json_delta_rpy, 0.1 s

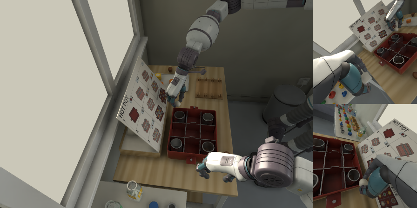R 738 100 127, -5 -5 -100, 62 78 -7, 13, tips 21 33 153, 23 79 155, 9 54 87. L 549 513 213, 0 0 -100, -97 25 0, 44, tips 21 -26 153, 30 -90 155, 6 -90 154. Base. Camera 654 819 928, 18 -64 -74, -98 -18 -9

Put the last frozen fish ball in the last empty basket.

{"right": {"position": {"x": -2.3, "y": 23.6, "z": -0.8}, "rotation": {"roll": -0.2, "pitch": 0.5, "yaw": 0.0}, "grip": 0.00}}
